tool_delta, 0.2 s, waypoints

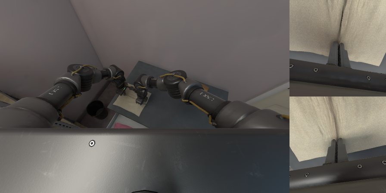R -23 806 356, 0 100 0, 46 0 89, 3. L -183 806 438, 0 100 1, -46 1 -89, 3. Base. Head 0 63. Camera 1620, 0 89 46, 100 0 0

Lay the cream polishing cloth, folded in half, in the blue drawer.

R500500496500499501503 L500500496499500499503 B500500500
